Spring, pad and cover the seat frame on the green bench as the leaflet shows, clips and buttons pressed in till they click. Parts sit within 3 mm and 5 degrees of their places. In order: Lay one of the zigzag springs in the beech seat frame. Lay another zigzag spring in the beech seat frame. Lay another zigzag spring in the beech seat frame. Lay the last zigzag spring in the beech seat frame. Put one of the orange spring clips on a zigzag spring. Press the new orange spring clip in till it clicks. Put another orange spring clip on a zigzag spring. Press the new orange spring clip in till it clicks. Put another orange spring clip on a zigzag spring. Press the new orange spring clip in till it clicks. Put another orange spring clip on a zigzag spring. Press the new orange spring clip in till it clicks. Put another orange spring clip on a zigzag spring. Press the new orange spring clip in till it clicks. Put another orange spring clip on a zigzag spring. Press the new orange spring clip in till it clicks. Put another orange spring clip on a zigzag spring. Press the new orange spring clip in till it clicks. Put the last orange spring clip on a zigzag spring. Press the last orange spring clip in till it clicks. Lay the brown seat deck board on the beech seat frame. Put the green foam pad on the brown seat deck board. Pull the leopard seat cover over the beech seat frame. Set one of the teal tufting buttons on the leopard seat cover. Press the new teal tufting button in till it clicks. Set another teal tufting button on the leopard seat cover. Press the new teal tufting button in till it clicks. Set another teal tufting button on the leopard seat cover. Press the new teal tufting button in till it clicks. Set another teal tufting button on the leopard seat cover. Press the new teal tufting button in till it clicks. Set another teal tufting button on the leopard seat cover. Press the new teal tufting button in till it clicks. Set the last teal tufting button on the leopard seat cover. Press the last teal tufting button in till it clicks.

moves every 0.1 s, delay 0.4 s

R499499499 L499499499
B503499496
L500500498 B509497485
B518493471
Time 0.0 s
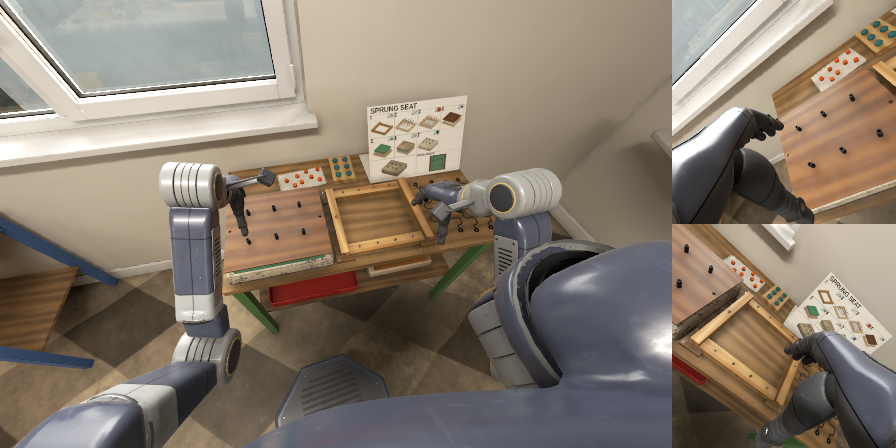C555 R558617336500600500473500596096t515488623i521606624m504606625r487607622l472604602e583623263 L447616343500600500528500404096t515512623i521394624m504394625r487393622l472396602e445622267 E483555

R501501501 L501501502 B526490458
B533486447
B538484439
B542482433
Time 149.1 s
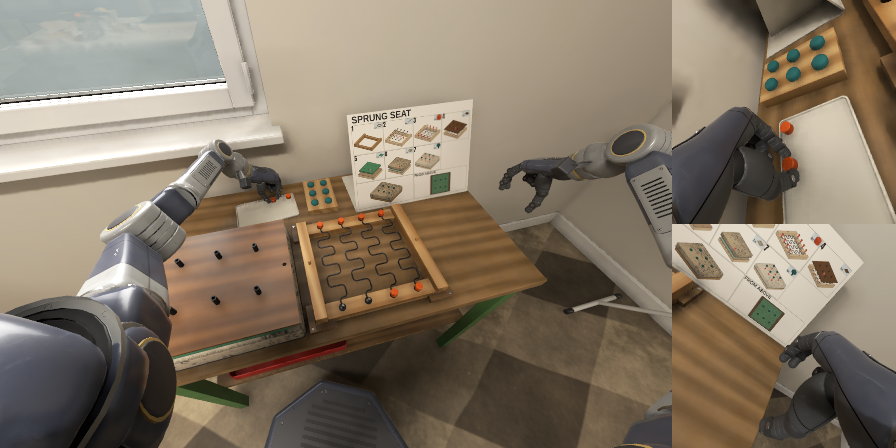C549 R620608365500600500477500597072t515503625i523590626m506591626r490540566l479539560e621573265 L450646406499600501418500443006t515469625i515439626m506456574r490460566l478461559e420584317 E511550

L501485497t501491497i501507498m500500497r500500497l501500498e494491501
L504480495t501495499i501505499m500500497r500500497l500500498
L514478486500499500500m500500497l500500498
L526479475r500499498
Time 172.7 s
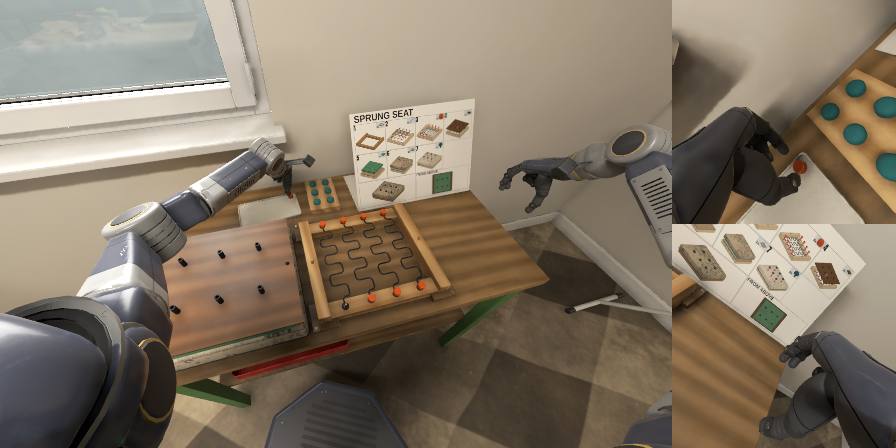C550 R620609365500600500477500597072t515503625i523590626m506591626r490540566l479539560e621573265 L464639410501600500503500400014t515474624i515433625m507456574r491460566l479461560e420584317 E511550

L512499504 B493512500
L513500503 B494511500
L512499502 B494510500
L510499502 B495509500
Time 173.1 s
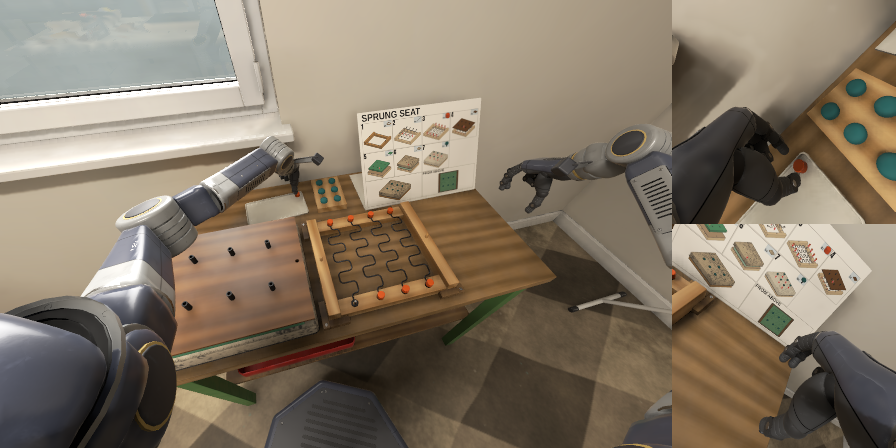C549 R620608365500600500477500597072t515503625i523590626m506591626r490540566l479539560e622573265 L470639412500600500503500400014t515474624i515433625m507456574r491460566l479461560e426583320 E511550

L508499501 B496508500
L505499501 B497506500
L502500501
hold
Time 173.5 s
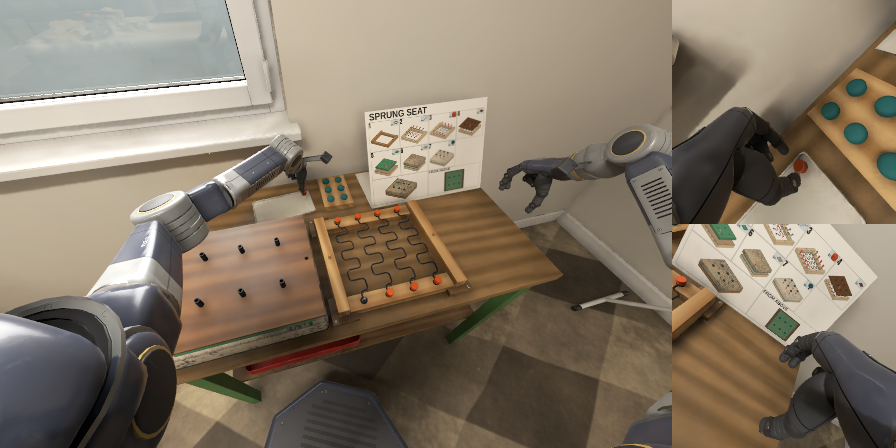C550 R621609365500600500477500597072t515503625i523590626m506591626r490540566l479539560e621573265 L476639414500600500503500400014t515474624i515433625m507456574r491460566l479461560e431582322 E511550

hold
hold
L499499498
hold
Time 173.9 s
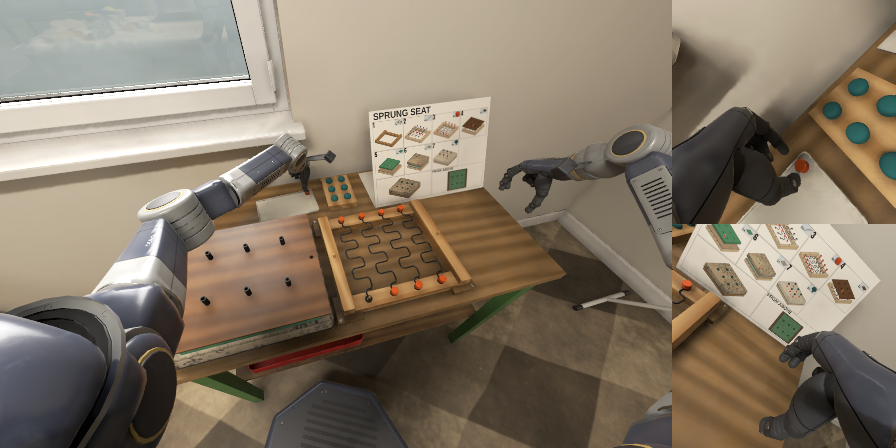C549 R621608365500600500477500597072t515503625i523590626m506591626r490540566l479539560e621573265 L478639415501600500503500400014t515474624i515433625m507456574r491460566l479461560e433581323 E511550

hold
hold
hold
L500505500
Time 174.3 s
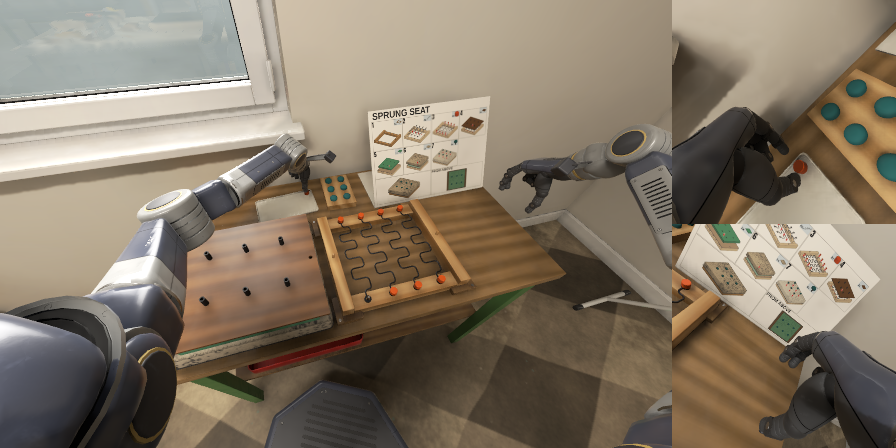C550 R620609365500600500477500597072t515503625i523590626m506591626r490540566l479539560e621573265 L478639414500600500503500400014t515474624i515433625m507456574r491460566l479461560e432581323 E511550

L500510500
L501512500
L501510500
L499507499
L499505499
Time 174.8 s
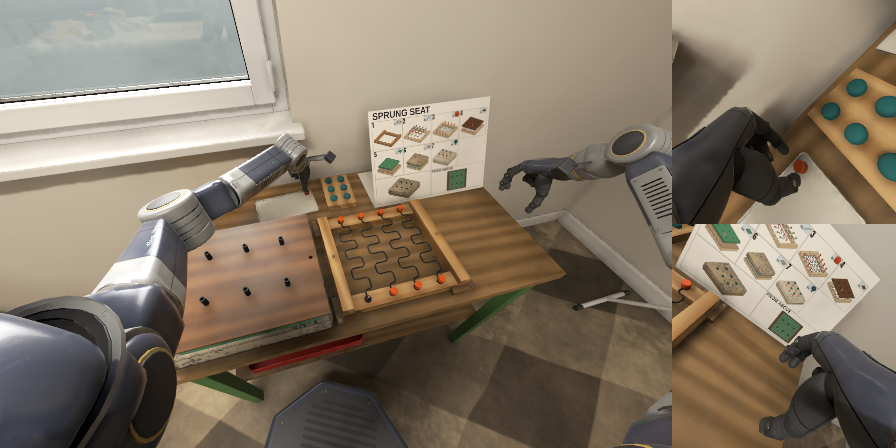C550 R620609365500600500477500597072t515503625i523590626m506591626r490540566l479539560e621573265 L478640415500600500503500400014t515474624i515433625m507456574r491460566l479461560e433582323 E511550

L499503499
hold
hold
hold
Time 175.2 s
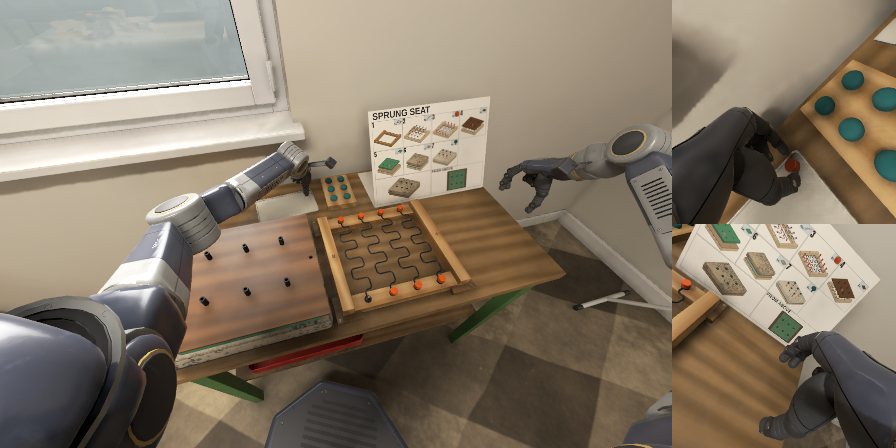C550 R620609365500600500477500597072t515503625i523590626m506591626r490540566l479539560e621573265 L478645415500600500503500400014t515474624i515433625m507456574r491460566l479461560e435584323 E511550

Lt500495500i500504500
L499500499
Lt500495500i500504500
Lt500495500i500505500
L500500498t500495500
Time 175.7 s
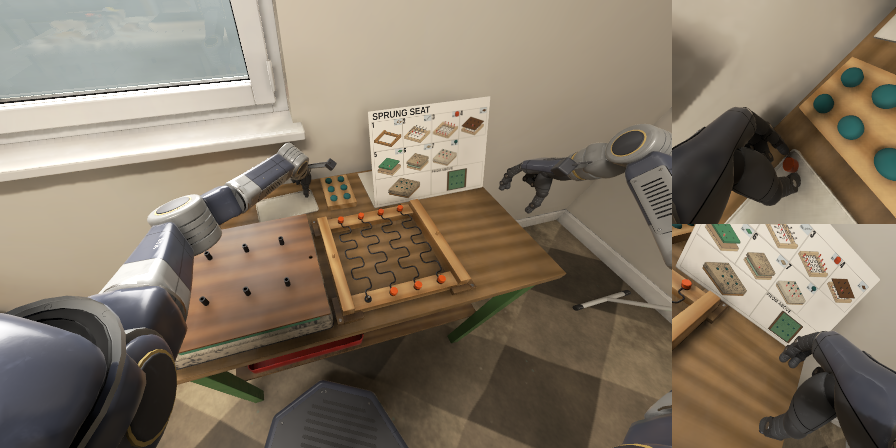C550 R620609365500600500477500597072t515503625i523590626m506591626r490540566l479539560e621573265 L478646415500600500503500400014t515474624i515433625m507456574r491460566l479461560e435584323 E511550

Lt500498500i501505500
Lt500497499i501504499
L499500499t501492497i502509497m500500498r500500498l500500498
L499496499t501488496i502512496m500500497r500500497
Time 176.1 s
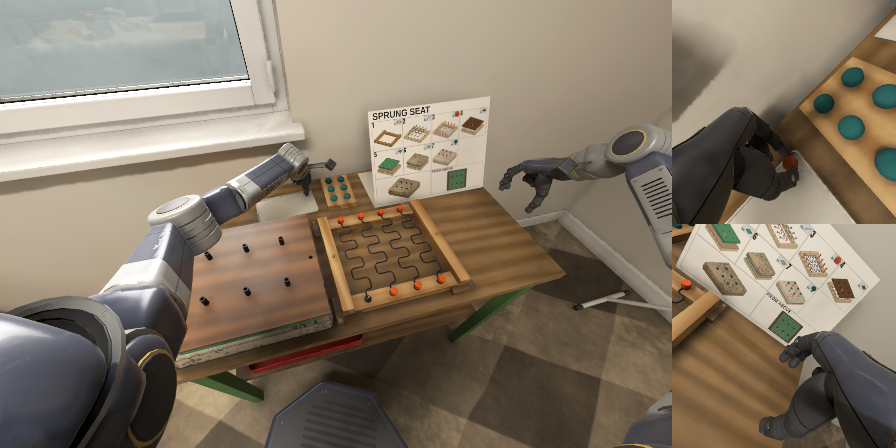C550 R620609365500600500477500597072t515503625i523590626m506591626r490540566l479539560e621573265 L478646415500600500503500400006t515468625i515437626m507456574r491460566l479461560e435584323 E511550

L500491498i501511496m500500497l501500497
L500484497m500500497r500500497
L502479493500501501500t501488497m500500497r500500497l501499497
L508477480500504500500i502511497m500500497e485493498
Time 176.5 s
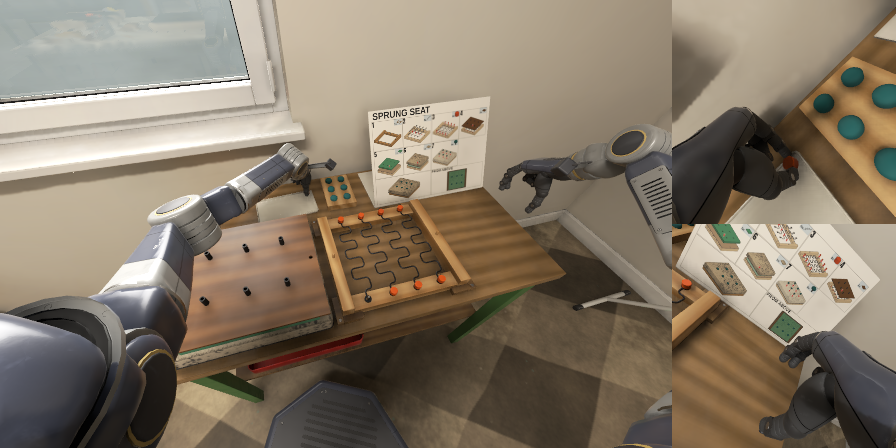C549 R620609365500600500477500597072t515503625i523590626m506591626r490540566l479539560e621573265 L478646415500600500503500400004t515467624i516439625m507456573r491460564l479461558e435584323 E511550

L515479465500507500500m500500497r499500497l500500498e477497493
L518484457500509500500m500500497l500500498e478502491
L520489454499509500500t501489496m500500497r500499497l500500498e482504490
L521495452499509500500e485506490
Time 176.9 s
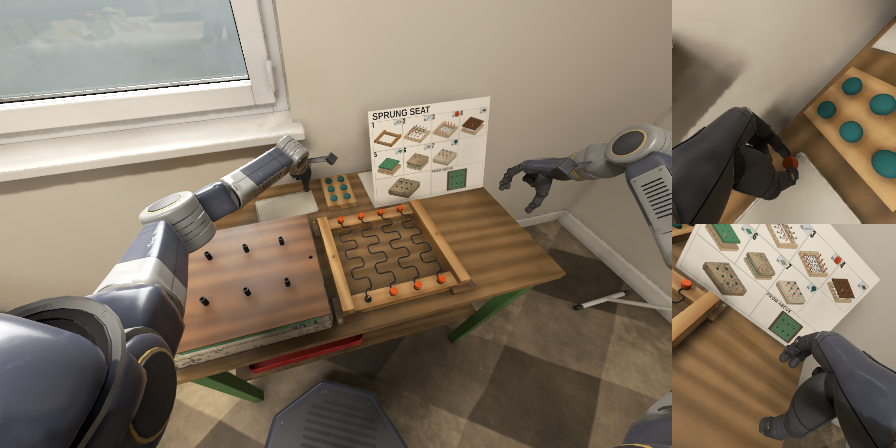C550 R620609365500600500477500597072t515503625i523590626m506591626r490540566l479539560e621573265 L479639413500600500502500400004t515466624i515439625m507456569r491460561l479460555e433583323 E511550

L521499452499510500500m500500497l500499499e488507491
L521500452499510500500e491507492
L521500452499510500500m500499498r499499499l500499499e493507493
L521500452499510500500e496507495
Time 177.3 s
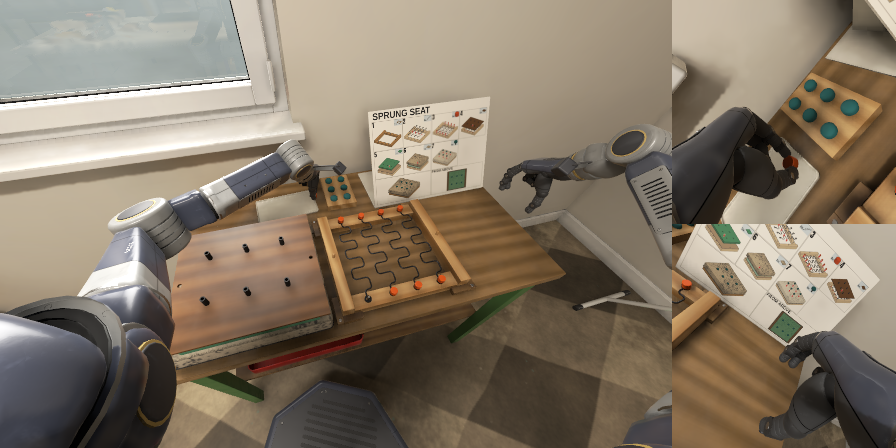C549 R621609365500600500477500597072t515503625i523590626m506591626r490540566l479539560e621573265 L488633394500600501489501401004t515466624i516438626m507456565r490460558l479460553e422583319 E511550

L521500452499510500500e498506496
L522500452500510500500r500498499l500499499e501506497
L521500452500509500500e503506499
L521500453499509500500e505506501
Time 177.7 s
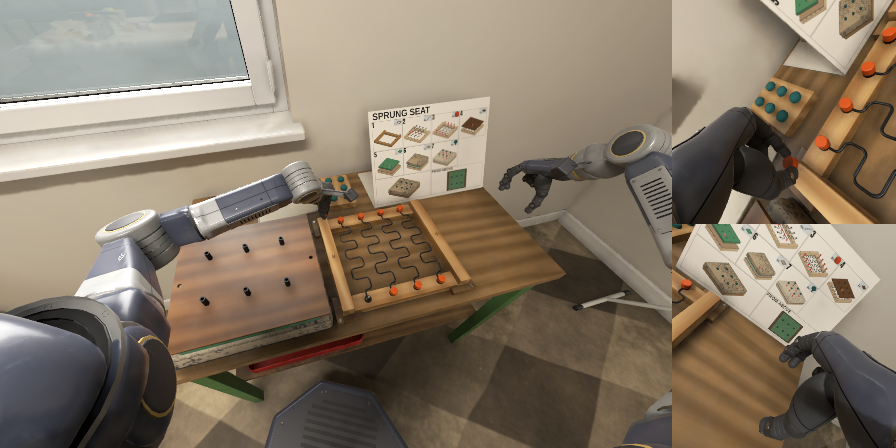C549 R620609365500600500477500597072t515503625i523590626m506591626r490540566l479539560e621573265 L496633375500600501476500403004t515466624i516438626m507456563r490459557l479459552e417586315 E511550

L521500453499510500500e508505502
L521500452500510500500e511505503
L521500452500510500500e514506505
L521500453499510500500e517506506
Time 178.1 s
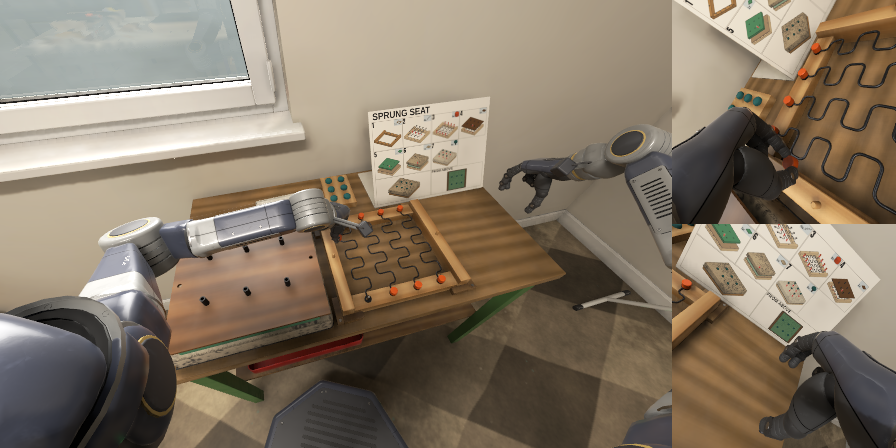C549 R621609365500600500477500597072t515503625i523590626m506591626r490540566l479539560e621573265 L506633351500600501460500408004t515466624i516438626m507455562r490457556l478458551e417589314 E511550

L519501456499509500500e520506506
L516504463500507500500e519507504
L512508471500505500500e516508502
L508510481e510507500
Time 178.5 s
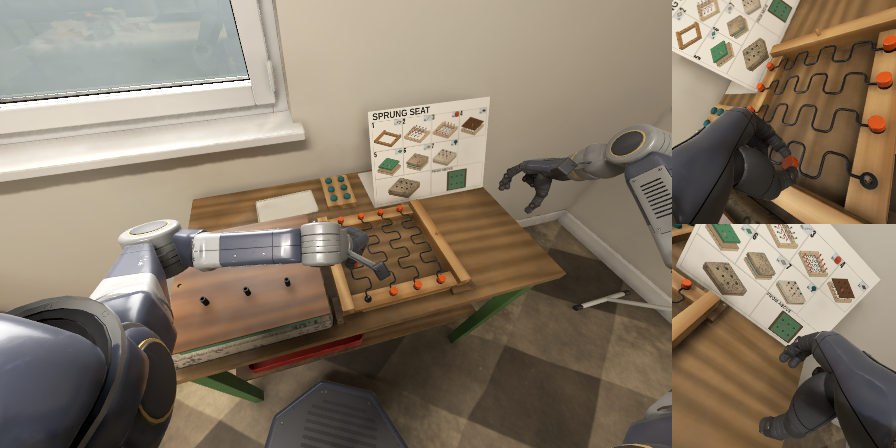C549 R621609365500600500477500597072t515503625i523590626m506591626r490540566l479539560e621573265 L515633330500600500446500416004t515466624i516438626m507455562r490457556l478458551e422591315 E511550

L504509490
L501505495
hold
hold
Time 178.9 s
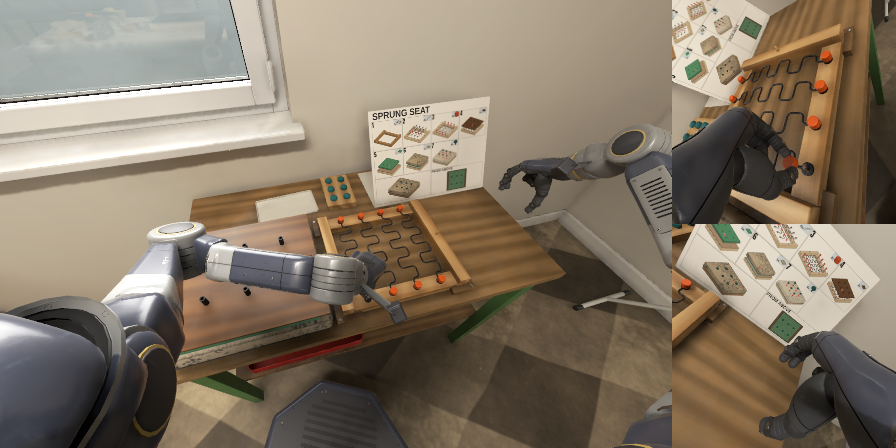C549 R620609365500600500477500597072t515503625i523590626m506591626r490540566l479539560e621573265 L522635315500600500438500421004t515466624i516438626m507455562r490457556l478458551e430594317 E511550

hold
hold
L499500500
L499500501
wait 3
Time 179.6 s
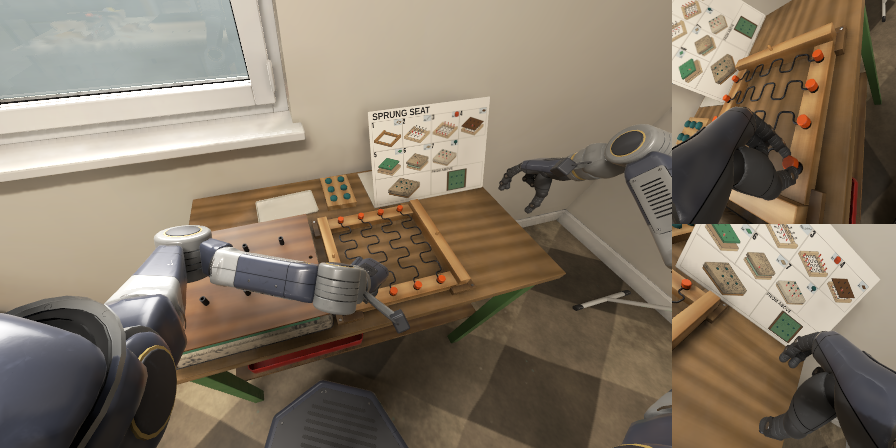C549 R620609365500600500477500597072t515503625i523590626m506591626r490540566l479539560e621573265 L523637313500600500438500421004t515466624i516438626m507455562r490457556l478458551e432596316 E511550

L498499499
L497500498t502490497
L498501498
L499503499
L499504500
L499504500
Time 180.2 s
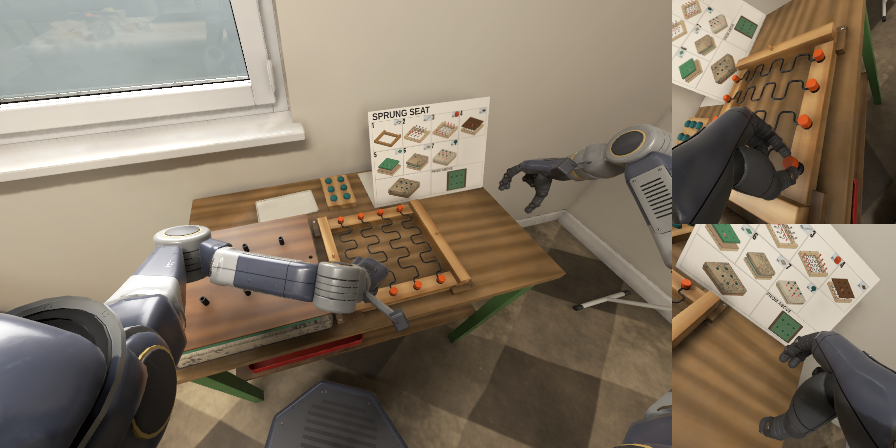C549 R620609365500600500477500597072t515503625i523590626m506591626r490540566l479539560e621573265 L523637314500600500438500421004t515466624i516438626m507455562r490457556l478458551e431596316 E511550

L499504499
L499503499
L499502499
hold
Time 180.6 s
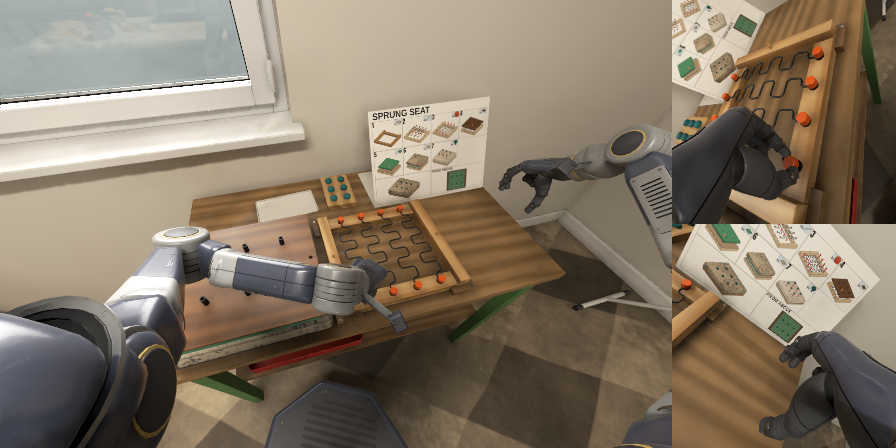C549 R620609365500600500477500597072t515503625i523590626m506591626r490540566l479539560e621573265 L522639313499600500438500421004t516466624i516439626m507455562r490457556l478458551e431596316 E511550

hold
hold
Lt500495498i501506498
L499501499t500499500i500501500
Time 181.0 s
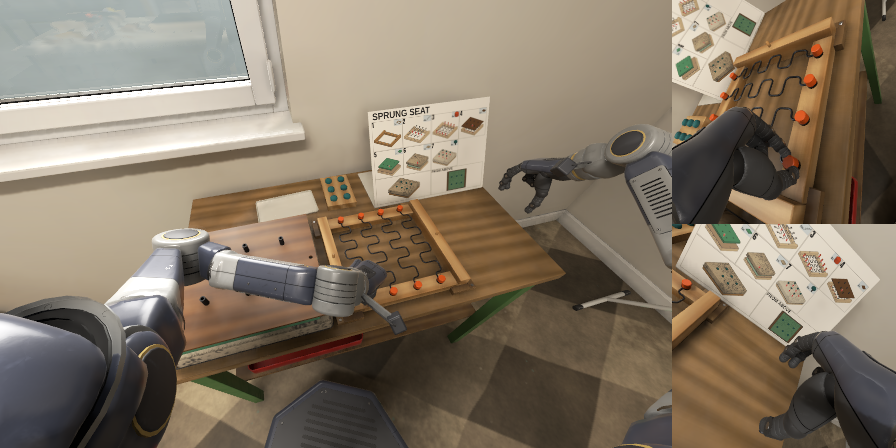C549 R620609365500600500477500597072t515503625i523590626m506591626r490540566l479539560e621573265 L522640314500600500438500421004t517466624i516439626m507455562r490457556l478458551e430597315 E511550

Lt500501500i500498500
Lt500503500i500497500
L499499499t500504500i500496500
L499497500t500505500i500496500m500501503r500501502l500501501
L500493500t499504500i499497500m500501506r500504504l501503503
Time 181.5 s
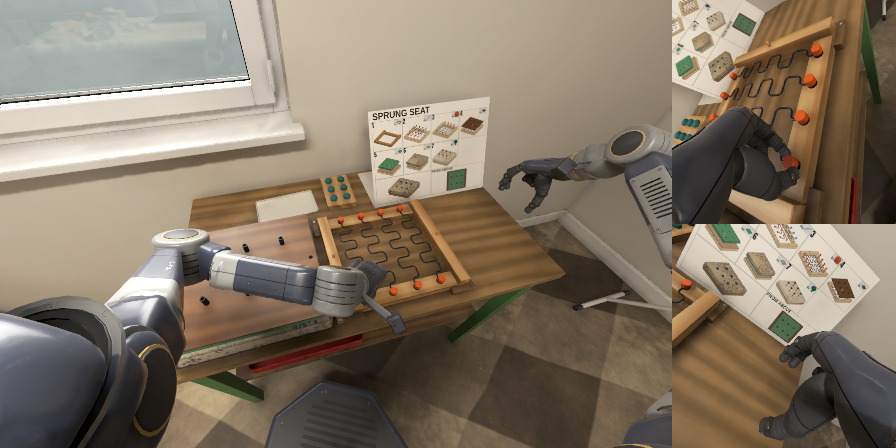C549 R620609365500600500477500597072t515503625i523590626m506591626r490540566l479539560e621573265 L522640314500600500438500421005t517467624i516438626m507455562r490457556l478458551e430597315 E511550

L501490500m499500507r500501505l500501504
L502490501m499500506r500501503l500501503
L503491504500501499500m500500502r500499505l501501506
L505494507m500500502
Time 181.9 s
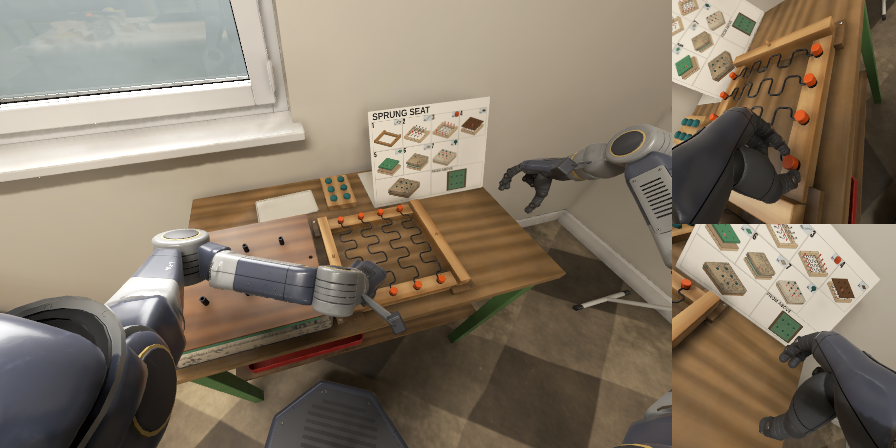C549 R620609365500600500477500597072t515503625i523590626m506591626r490540566l479539560e621573265 L522640314500600500438500421012t516471624i516434626m507455563r490457556l478458551e430597315 E511550

L506497508m500500502
L504500506r500500502e504496504
L502503503m500500502
L500507501m500500502r500501501
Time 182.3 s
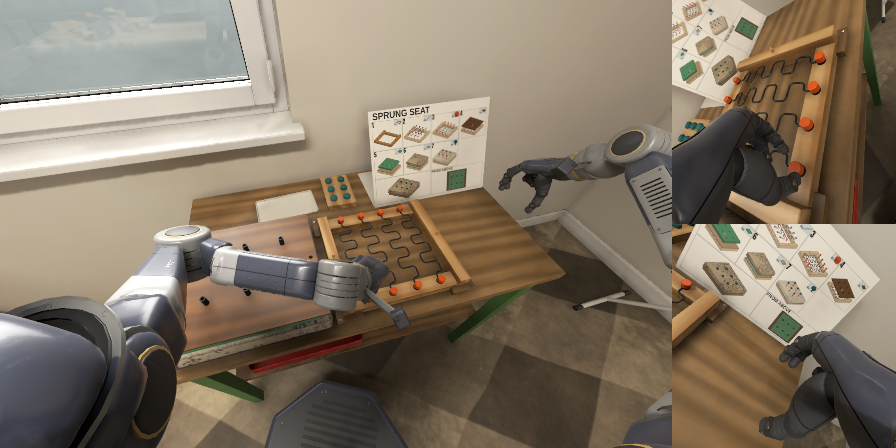C549 R620609365500600500477500597072t515503625i523590626m506591626r490540566l479539560e621573265 L523636315500600500438500422014t516473624i515432626m506456570r490459561l478461556e432596316 E511550

L499509500m500500502r500501501
L499511500
L499516500
L498520500t500500501
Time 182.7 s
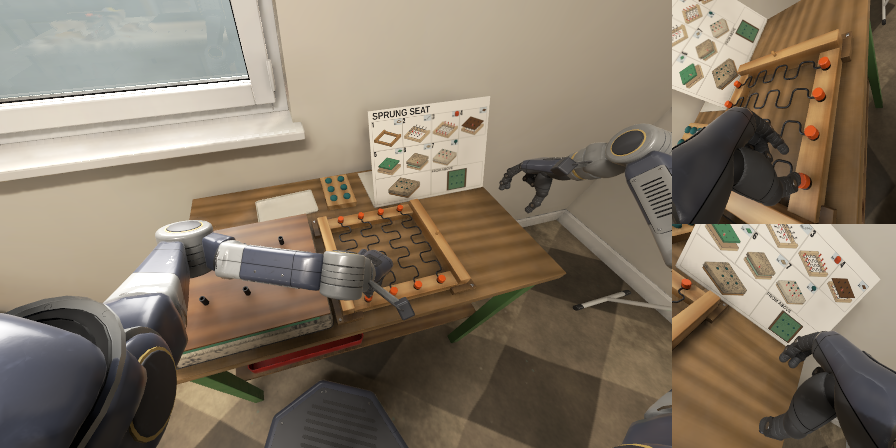C549 R620608365500600500477500597072t515503625i523590626m506591626r490540566l479539560e621573265 L526636317500600500438500422014t516473624i515432626m506456572r490459565l479461559e433594318 E511550

L498522500t500500501
L498523501
L500501502500500500500t501503502i500499500
hold
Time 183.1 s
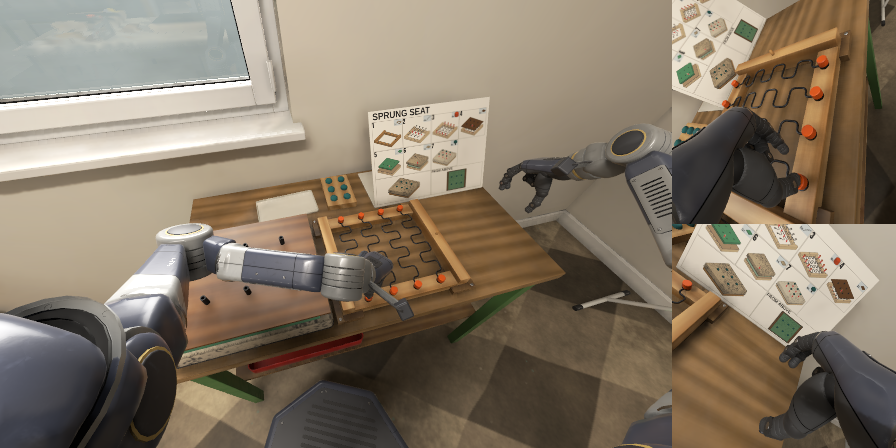C549 R621608365500600500477500597072t515503625i523590626m506591626r490540566l479539560e621573266 L526638318501600500438500422015t515474623i515432626m506456574r490460566l479461559e433596318 E511550

hold
hold
L498502497
hold
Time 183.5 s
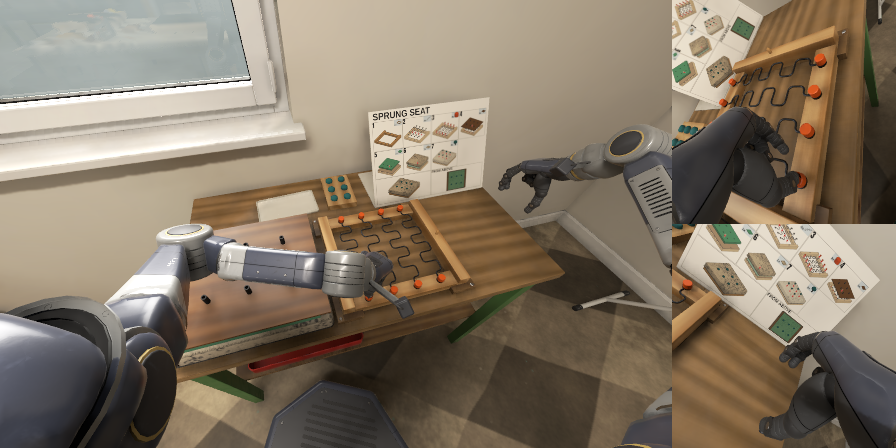C549 R621609366500600500477500597072t515503625i523590626m506591626r490540566l479539560e621573266 L526637318500600497437498422014t515473624i515432626m506456574r490460566l479461559e433596318 E511550

L499500499
hold
L498499498
L496498496
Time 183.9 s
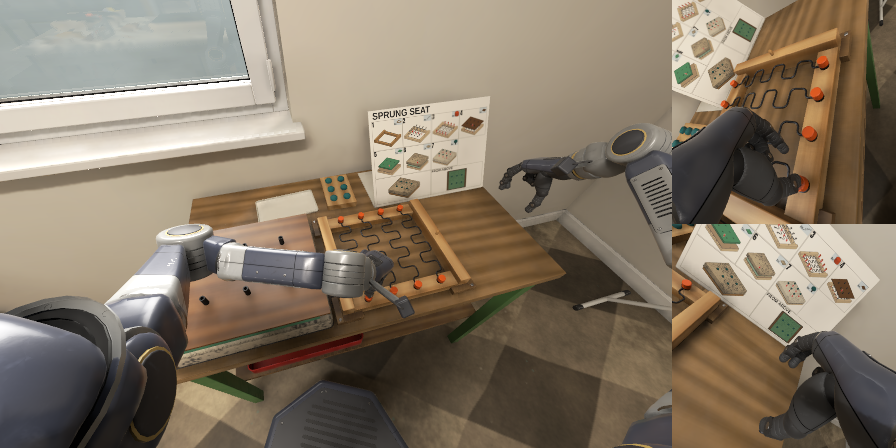C549 R620608365500600500477500597072t515503625i523590626m506591626r490540566l479539560e621573265 L526637318501600498437499422016t515475625i515431626m506456574r490460566l479461559e433596317 E511550

L494497493501500500500
L493496492
L493497492501499500500e497498500
L494500493
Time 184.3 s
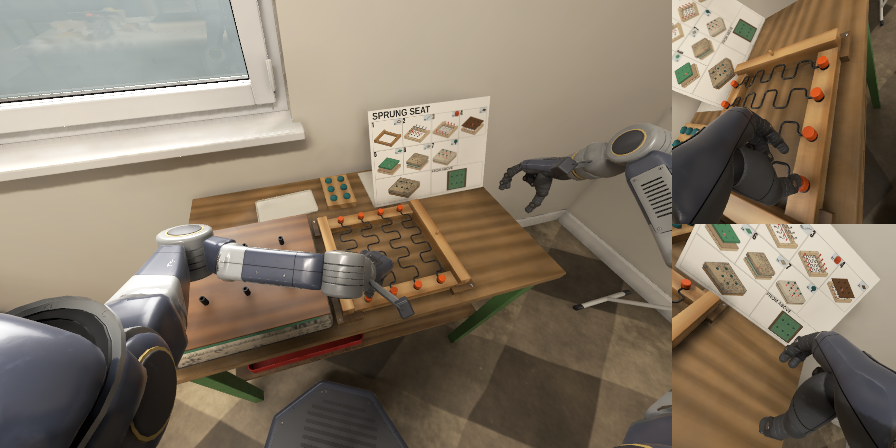C549 R620608365500600500477500597072t515503625i523590626m506591626r490540566l479539560e621573265 L526637318501600499437499422016t515475625i515431626m506456574r490460566l479461559e433596317 E511550

L495503495
L497507496
L498508498
L499507499
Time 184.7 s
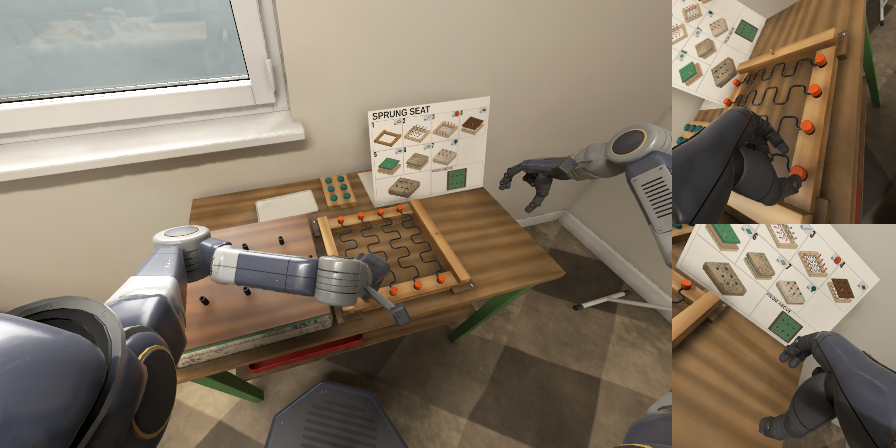C549 R620608365500600500477500597072t515503625i523590626m506591626r490540566l479539560e621573265 L524636315501600500438500422017t515476625i515431626m506456574r490460566l479461559e431596316 E511550

L499505499
hold
hold
Lt500497500i500502500
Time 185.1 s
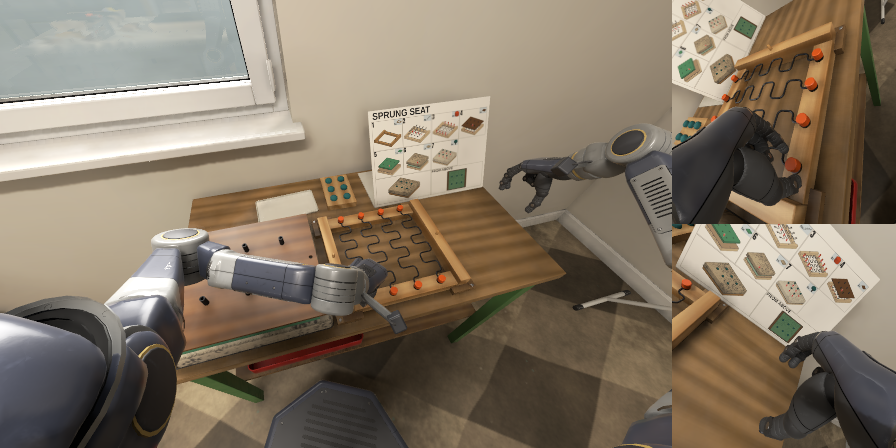C549 R620608365500600500477500597072t515503625i523590626m506591626r490540566l479539560e621573265 L522639313501600500438501422017t515476625i515431626m506456574r490460566l479461559e430597315 E511550

Lt500493500i500506500
hold
Lt500494500i500506500
Lt500494500i501506500
Lt500494500i501507500
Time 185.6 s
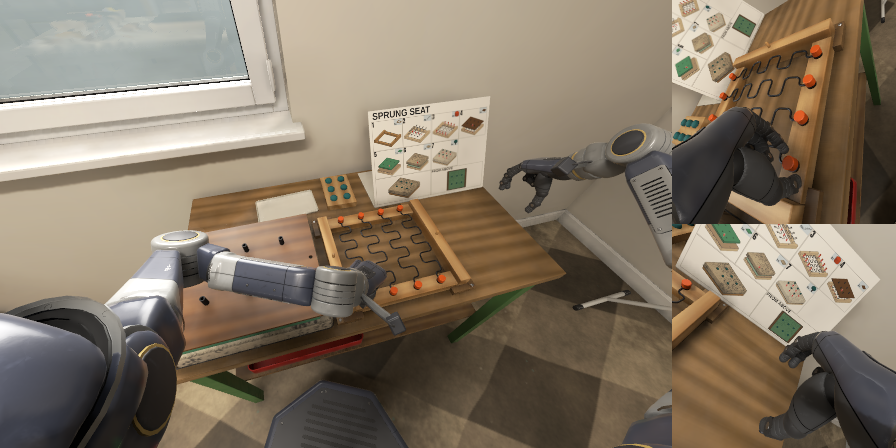C549 R620608365500600500477500597072t515503625i523590626m506591626r490540566l479539560e621573265 L522640313501600500438500421017t515476625i515431626m506456574r490460566l479461559e430598314 E511550

Lt500497499i501504499
Lt500493497i501508497m500500499r500500499l500500499
Lt501488495i502512495m500500497r500500497l500500497
Lt501487496i502513496l501500497
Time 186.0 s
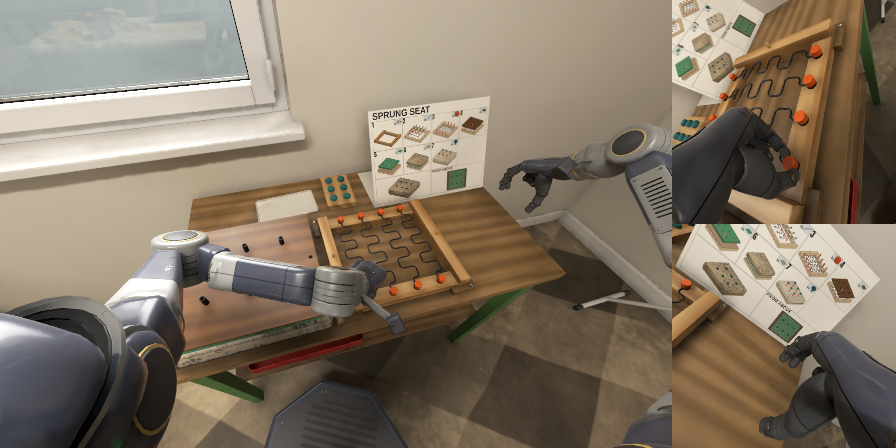C549 R620608365500600500477500597072t515503625i523590626m506591626r490540566l479539560e621573265 L522640313501600500438500421006t515468625i515438626m506456574r490460566l479461559e430598314 E511550

L499498499m500500497r500500497
L500496499m500500497r500500497l501499497
Lm500500497
L499497499m500500497r500500497l500500498
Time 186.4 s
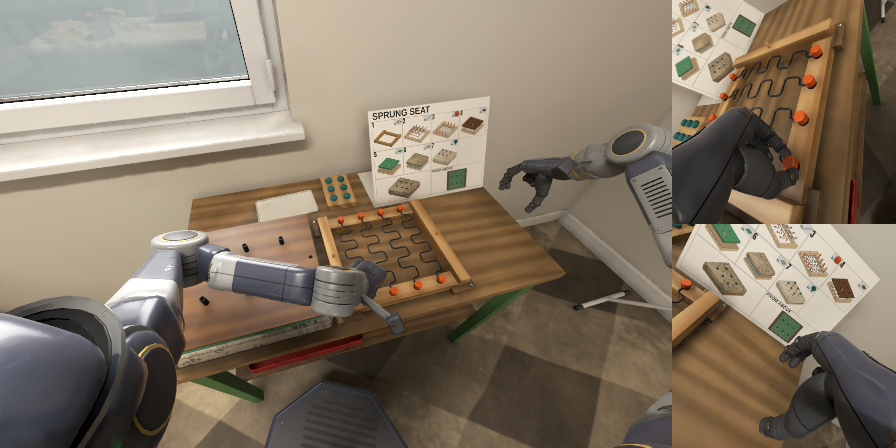C549 R620608365500600500477500597072t515503625i523590626m506591626r490540566l479539560e621573265 L522640313501600500438500421005t515467625i516439626m506456574r490460565l479461559e430598314 E511550

Lm500500497r500500497l500500498
hold
Lt501488496m500500497r499499498l500499498
Rm500499500 Lt501489497i501512496
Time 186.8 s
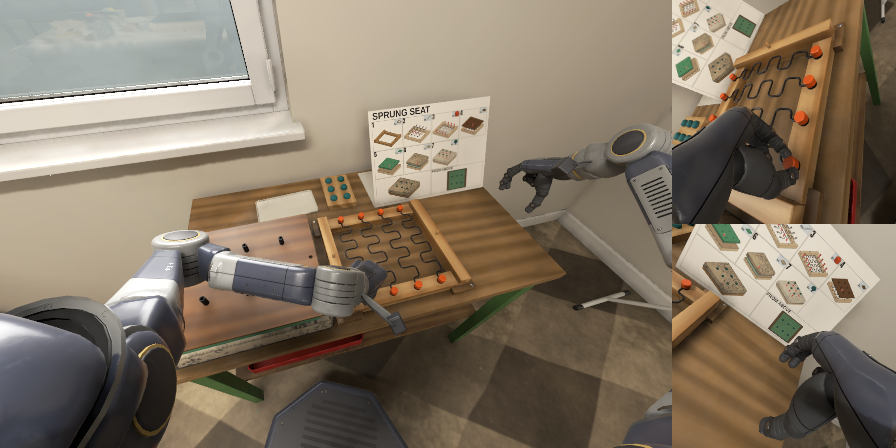C549 R620608365500600500477500597072t515503625i523590626m506591626r490540566l479539560e621573265 L522640313501600500438500421004t515467625i516439626m506456569r490460561l479460555e430598315 E511550

Rt500508500i500492500m500491500 L499499499t500495498i500506498m500500499r500500499
Rt500511500i500489500m500488500 L499500499t500501500i501500500m500500502r501501501l500501501
Rt500510500i500490500m500488500 L499501499t500501500i501498500
Rt500510500i500489500m500487500 Lt500502500i500497500r500500501
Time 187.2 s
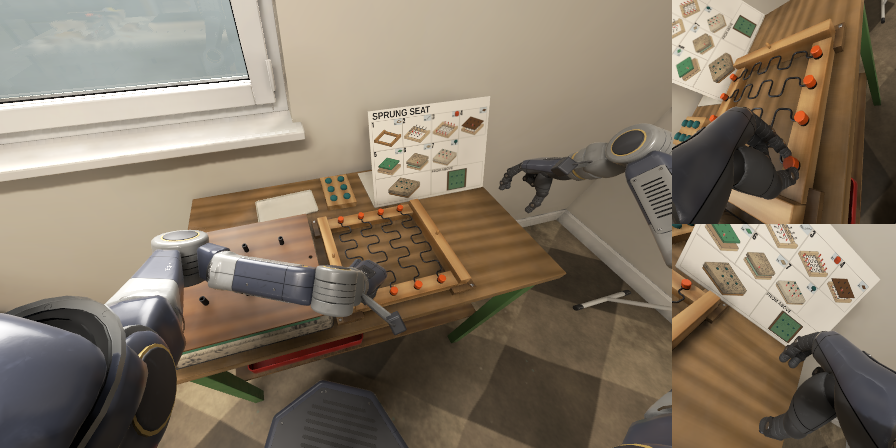C549 R620608365500600500477500597072t515503625i523590626m506591626r490540566l479539560e621573265 L522639313501600500438500421004t515466625i516439626m506456566r490460558l479460552e430598315 E511550

Rt500509500i500495500m500494500 L499497500t500503500i499496500
Rt500508500i500494500m500495500 L499492500t500508500i499493500m500500502r500500502l501500502
R489500498500501500500t500501499i500496499m500496499 L495485504501499501500t500512500i499489500m500501504r500500503l500500502
R473500496501502500500t500505499i500493499m500495499r500500497l500500498 L489480509501497500500i500492499r500501503l500500504e493488504
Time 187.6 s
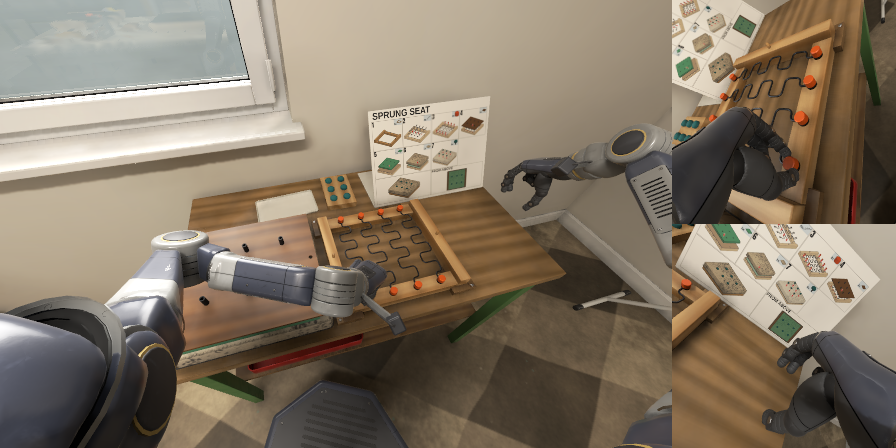C549 R620608365500600500477500597052t515513625i523580626m506579626r490540566l479539560e621573265 L522640313501600500438501421007t515468625i516437626m507456566r491460558l479461552e430598314 E511550

R459500494502502500500t500502500i500498500m500499500r501500500l501500500 L483475516501496499500i500496499m500501504
R450501493502503500500t500506499i500498500m500498499r500500499l500500499 L476472522501494500500t500501500m500500504r499500502l500500503
R447501493501504500500t500500501i500502500m500502500r500500502l500500501e499505499 L471474527501493500500r500500502
R447501493501504500500t500499500e498501503 L469480531501492499500r500500502l500500502
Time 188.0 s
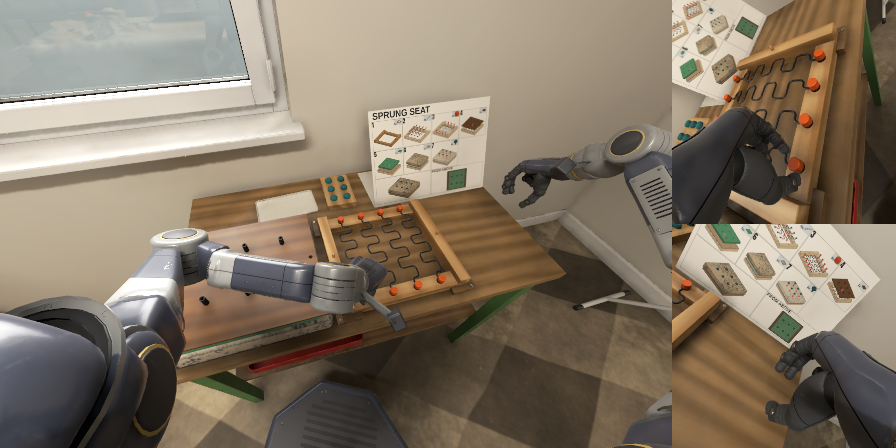C549 R619609365500600500478500597035t515521625i523572626m506571626r490540566l479539560e621573265 L522636314500600501439501421018t515476625i515430626m507456569r491460560l479461554e430596315 E511550

R446501493502504500500r500500501e496502507 L467486534502492499500r500500502
R446502493502503501500t500499500e494502511 L465491535502491500500
R447502493501503501500e492501515 L465493536502491500500r500499501
R448501492501504500500e489501519 L465494536502491499500r500499501
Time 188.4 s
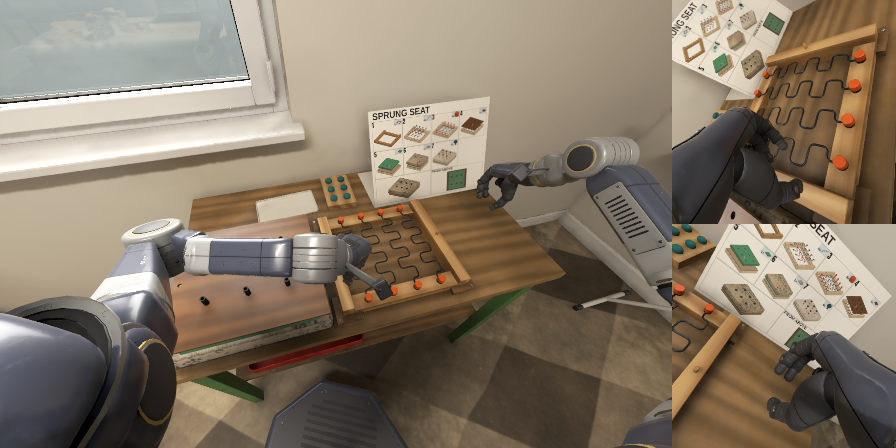C549 R599610363500600502482498598028t515525624i523569625m506568625r490540565l479539559e621577262 L512625324501600502446502416025t515481625i515426625m507457574r490461563l478461558e421590315 E511550

R447501492502504500500e486502522 L465494536502491499500
R447502493502504501500e483502524 L465494535502491499500
R448502493502504501500e480501526 L465493535503491499500
R448502493501503500500e476500529 L465494535503491500500
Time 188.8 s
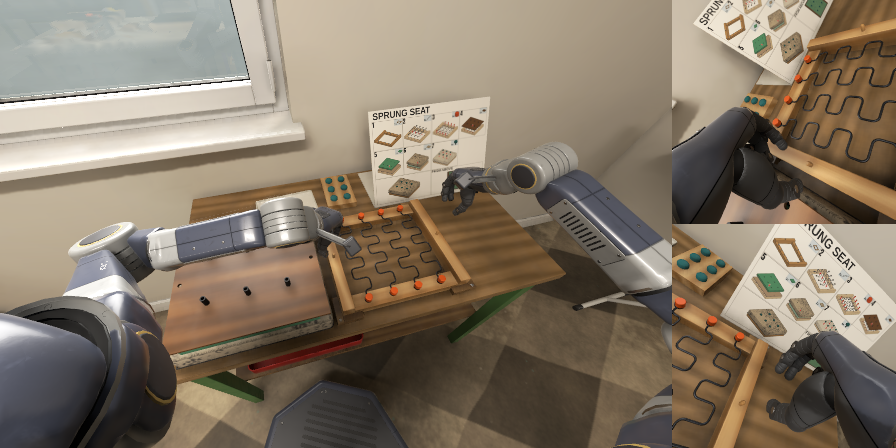C549 R575610361500600505488495599032t515523624i523570625m506570625r490540566l478539559e619577267 L498620340501600505457505410024t515480625i515426625m507457574r490461565l478461559e408587308 E511550

R447502492501503500500e472500530 L466494535502491500500
R448501493502504501500e468499530 L466493536502491499500
R448501493502504501500 L466493536502491499500
R448502492502504500500 L465493535502491500500e497494500
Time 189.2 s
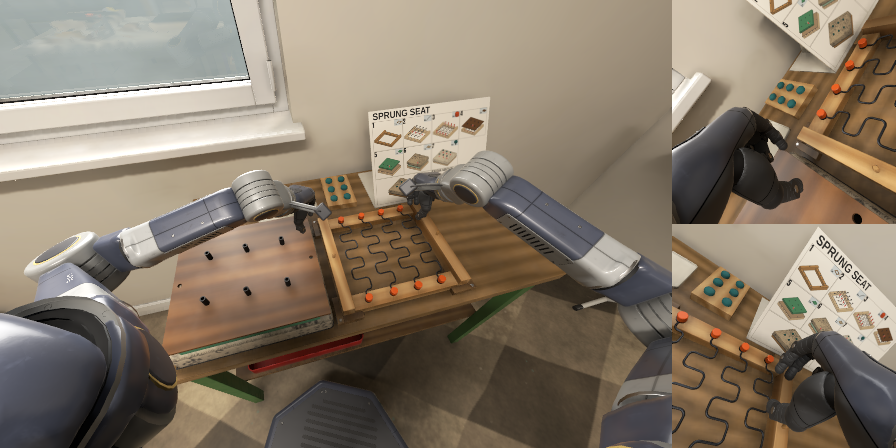C549 R552611358500600508494492600032t515523624i523570625m506570625r490540566l478539559e612578277 L482618357502600508470508405024t515480625i515426625m507457574r490460566l478461559e400585302 E511550

R448502492502504500500 L470494530502492500500e498493501
R449501493501503500500 L477495523502494500500
R456501493501503500500 L487496514502496500500
R465501494501503501500e467498512 L496498505
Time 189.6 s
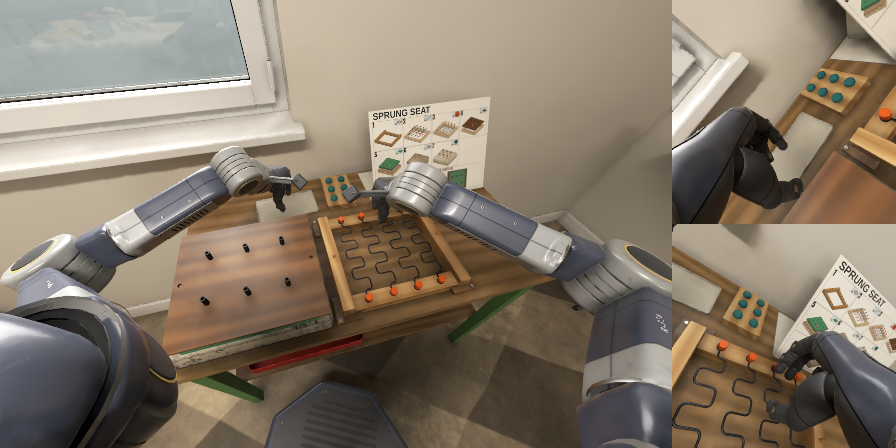C549 R531612356500600510499490600032t515523624i523570625m506570625r490540566l478539559e599577291 L469615372502599510482510402024t515480625i515426625m507457574r490460566l478461559e398583299 E511550

R479500496
R493500498501500500500
R500499499
L501499498
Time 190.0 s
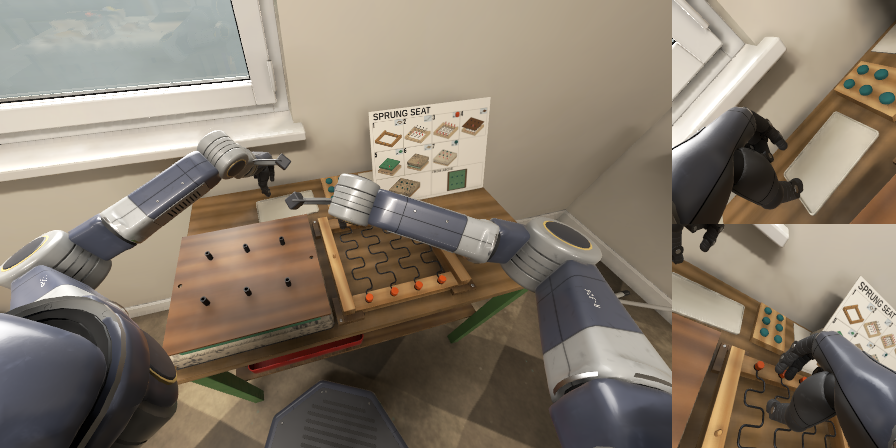C550 R506613353501599512505488599032t515523624i523570625m506570625r490540566l478539559e580578301 L457614385501599513493513401024t515480625i515426625m507457574r490460566l478461559e397581300 E511550

hold
B496498506
B487493519
B475486536
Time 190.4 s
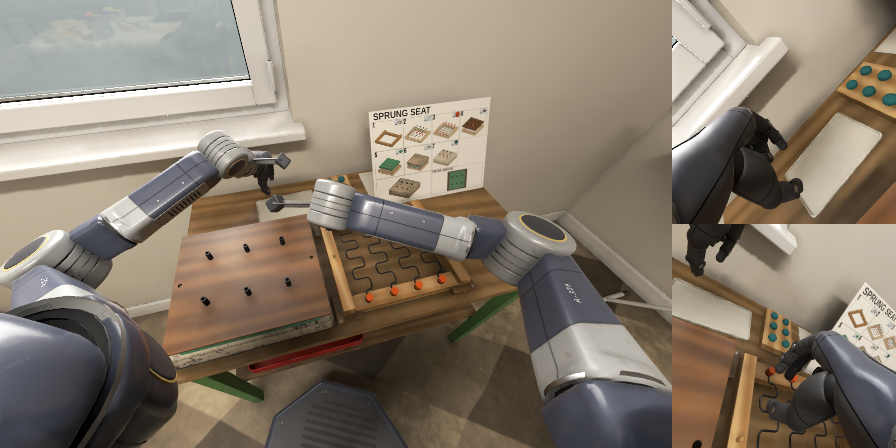C549 R500614353501599513506487599032t515523624i523570625m506570625r490540566l478539559e574577303 L457613386501599513494513401024t515480625i515426625m507457574r490460566l478461559e397581300 E511550

B465480551
B459476559
B457476561
B461478556
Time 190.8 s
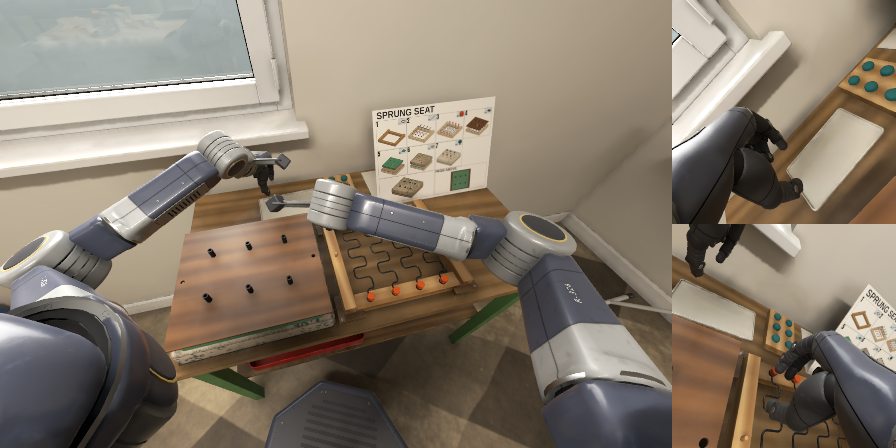C550 R500614352501599512506487599032t515523624i523570625m506570625r490540566l478539559e575577301 L457614385501599513494513401024t515480625i515426625m507457574r490460566l478461559e397581298 E511550

B470483545
B481489530
B492495512
hold
